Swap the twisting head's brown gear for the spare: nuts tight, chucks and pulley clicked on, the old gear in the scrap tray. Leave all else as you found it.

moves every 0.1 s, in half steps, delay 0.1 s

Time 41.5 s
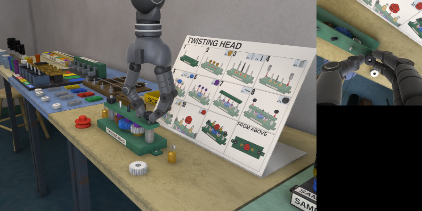C518 R495558416500600501590501456017t500479676i515517678m485519678e508420319

hold
hold
R498480499e490488497
R499462497498504499500t500515495i500492497m500490497
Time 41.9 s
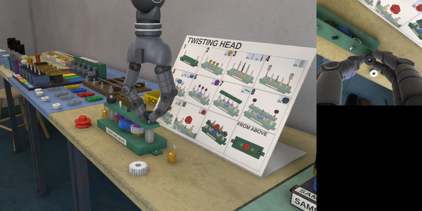C518 R495558416500600501590501457017t500479676i515517678m485519678e508420318

R495450493498526499500t500514495i500493497
R491454488500552500500t500513495m500490497
R487472486500576500500t500511496i500493498m500491497
R487490483500590500500t500512495i500492497m500490496e509512480
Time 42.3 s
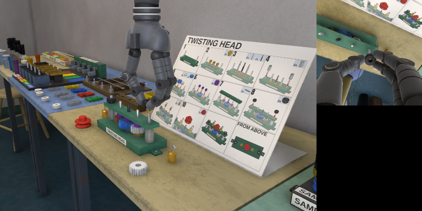C518 R494549414500600501577501436017t500480676i515518678m485520679e505416314

R484506484500594500500e513518485
R482512483500592500500e518522485
R483518481500592500500t500511496e520530488
R486522480499594497500e520528488
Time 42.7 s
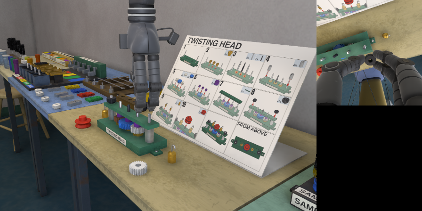C518 R491551410499600501520501402017t500480676i515518678m485520678e508419311

R483526481499594497500e521530491
R485530482501594498500e521530491
R485532482500594500500e521532491
R486536480500594500500e522534494
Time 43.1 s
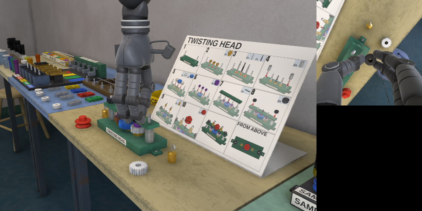C518 R488557406500600501453501412017t500480676i515518678m485520678e511425309

R483542481500592500500e524538498
R483548481501590498500e525540500
R485556482501588498500e527546506
R487558486500572500500e526546508
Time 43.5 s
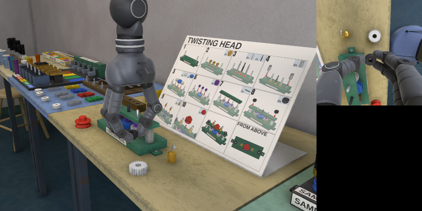C518 R486567402500600500409501459017t500480676i515518678m485520678e516432309

R492554491500544500500
R495542497500522500500
R497526501t500509497i500494498m500491497
R497512501t500507497i500495498m500492497
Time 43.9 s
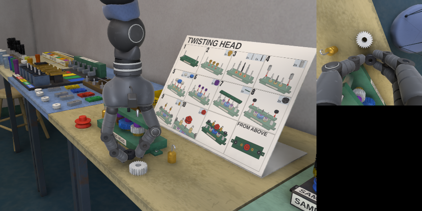C518 R484578400500600500401500488017t500480676i515518678m485520678e520440312

hold
Rt500509497
Rm500493498
Rt500509497
Rt500504499i500498499m500497499
Rt500499500i500499500m500499500
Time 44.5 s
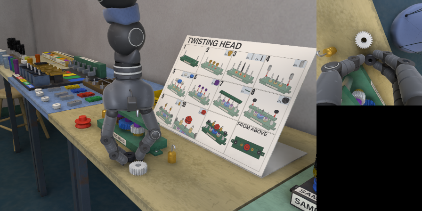C518 R484578400500600500401500488018t500479676i515518678m485520678e521441312

R497496501t500498500i500501500m500502500
Rt500497500i500503500m500503500
R497494501t500497500i500505500m500504500
Rt500496500i500508500m500505500
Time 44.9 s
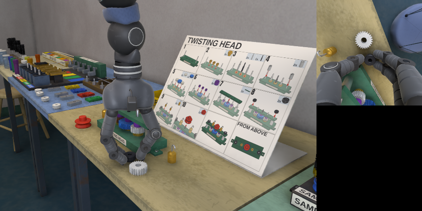C518 R484578400500600500401500488022t500476677i515519678m485522678e521441312

R499484502i500508500m500505500
R499470502t500498500i500505500m500503500
R494454510501506498500i500501500m500501500
R490444522500514500500e481466505
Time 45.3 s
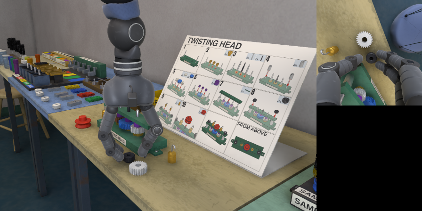C518 R485575401500600500401500488032t500473677i515527678m485527678e520439311

R484438541498526499500
R478434563498538499500
R473440577500546500500
R471444584500550500500e479474566
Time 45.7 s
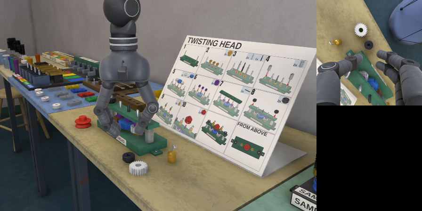C518 R482563408501600500400501505032t500472677i515527678m485527678e516431316

R467452587501552498500e479478573
R467456591501554498500e479484578
R467464594501556498500e483494580
R466470596502558501500e482500584
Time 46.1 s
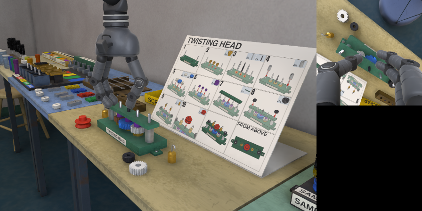C518 R476553427501600499409501542032t500472677i515527678m485527678e511426332

R466478593502558501500e483506582
R468486590503554499500e484510581
R474504575501546498500e489520572
R479518557501534498500e496526560
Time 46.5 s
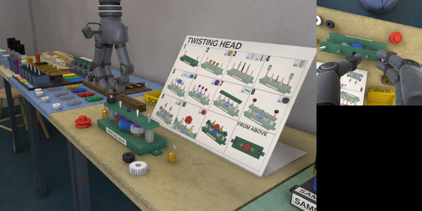C518 R469548446500600499434501575032t500472677i515527678m485527678e506426350

R485534535501522498500e504532541
R493544517503510499500e511534525
R496542502
R498530499
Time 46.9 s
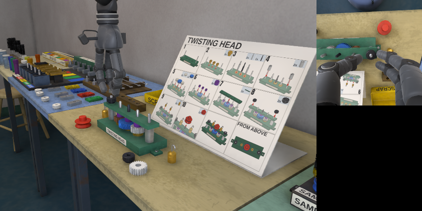C518 R466555455500600499449501586032t500472677i515527678m485527678e506431361

R497516501
R497506501500500500500
hold
hold
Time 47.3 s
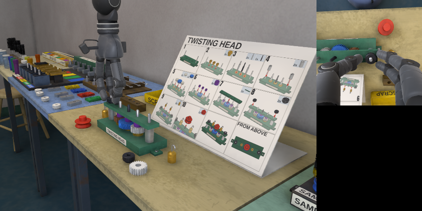C518 R466560455500600500449501586032t500472677i515527678m485527678e507434362

R497498501t500501500m500499500
R496498502500498500500t500510500i500492500m500491500
R495498502t500511500i500489500m500488500
R496498500500492500500t500502500i500499500m500499500
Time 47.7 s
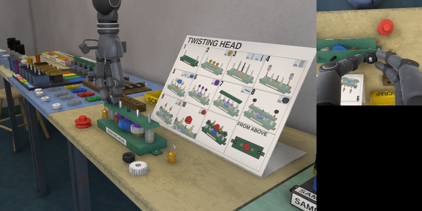C518 R466559455500600500448500586023t500477677i515523678m485523678e507434362

R497498501500486500500t500506497i500496498m500496498
R497498501500474500500t500512494i500492496m500492496
R497498501500462500500t500514494i500489496m500490496e492488502
R497498501500442500500t500512495m500491497
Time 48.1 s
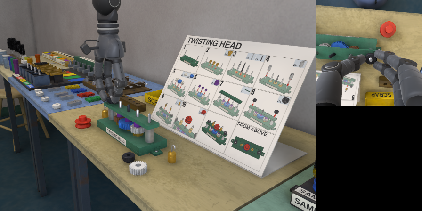C518 R466560455500600500437500577018t500480676i515521677m485520677e507434362

R499496502498426499500t500513495i500490497m500490497
R499496502498416499500t500514495i500490497e485480503
R497496501499412502500i500489497m500489497
R497496501499410502500e484476500
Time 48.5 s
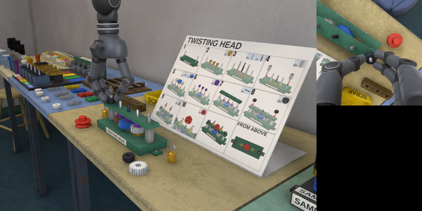C518 R466560455501600500406501534017t500481676i515520677m485520677e504430362

R497496501499408502500
R497498501500408500500e479474504
R497498501500414500500
R497496498500446500500
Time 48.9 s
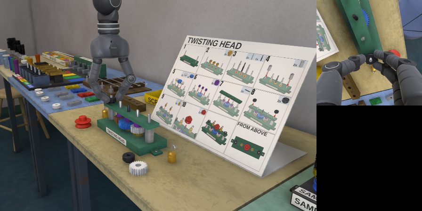C518 R466560456500600500405500469017t500480676i515520677m485520678e500424362

R497498498
R498498499
hold
R497498498t500512495i500493497m500492497
R488498498t500504499i500497499m500497499
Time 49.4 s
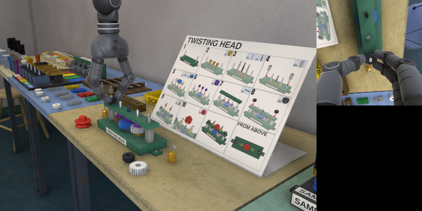C518 R466560456500600501411500454017t500480676i515519677m485519678e499422362

R479498497t500499500i500501500m500501500
R470498504498500499500t500499499i500503500m500503500
R463500509t500500499i500505501m500505501
R458502509t500502498i500505500m500506500
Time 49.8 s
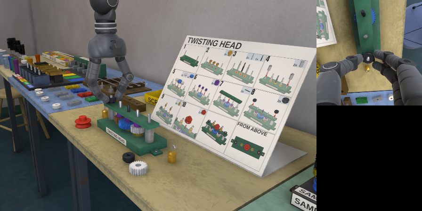C518 R464559456501600501411501454025t500472678i515520677m485519677e498422364

R459502500i500504500
R461500487i500503500m500503500
R466500474t500509498e501498494
R480502461t500510498e506496481
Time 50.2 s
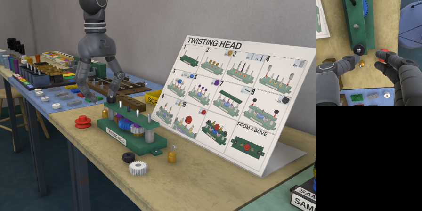C518 R456559457501600501412501453036t500467677i515525677m485525678e496422367

R495500456t500507499
R512498459
R522498469t500499500m500501500
R529500484t500496501
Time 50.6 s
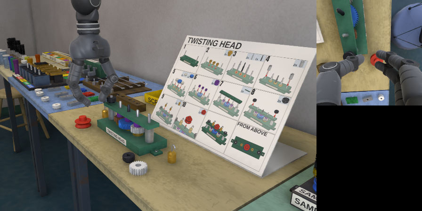C518 R455559449501600500412501453026t500477676i515525677m485525678e498421362

R531500497
R531498511t500495501
R527498522t500493502
R516498532t500492502
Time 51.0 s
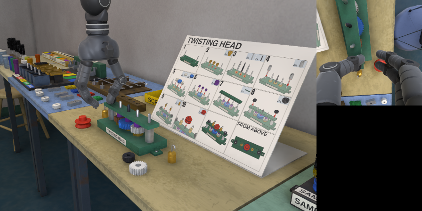C518 R461560447500600500411500454026t500478675i515525677m485526678e500422358

R504498537t500492502e492502523
R492498539e489502528
R481500533e491504527
R476498526t500501500e493504524
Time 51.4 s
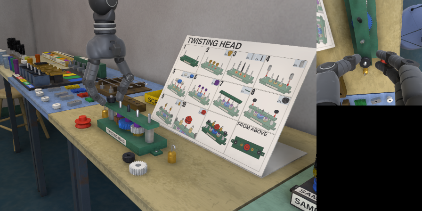C518 R464559453500600500411500455036t500468677i515525677m485526678e499422362

R471498518t500504500e493504521
R466500508t500505499e495504518
R462500499t500507499e496502511
R462500486t500510498
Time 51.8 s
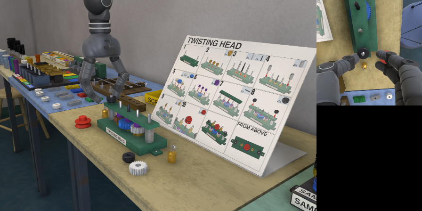C518 R460559457501600500411501454039t500465678i515525677m485526678e497422366

R468500471t500512498
R482500458t500514497
R501500454t500510498
R518498460
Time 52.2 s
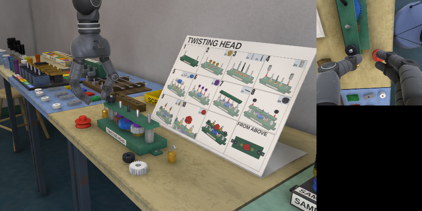C518 R453560453501600500412501453028t500475676i515525677m485526678e497421365

R526498474t500499500
R529498489t500495501e511500476
R530498503t500494501e507500488
R528498516t500493502e503502499
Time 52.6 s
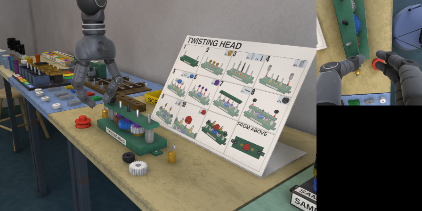C518 R459560447500600500411500454025t500478675i515525677m485526678e500421359

R524498527t500491502
R513498535t500490502
R499498538t500492502
R487498536
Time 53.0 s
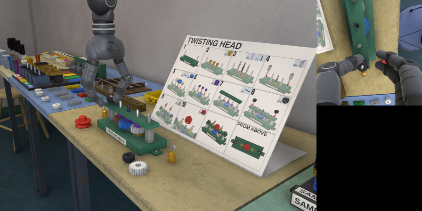C518 R464559450500600500411500455032t500472676i515525677m485526678e500422359

R479498529
R474498522t500502500
R469500515t500504499
R463500504t500506499
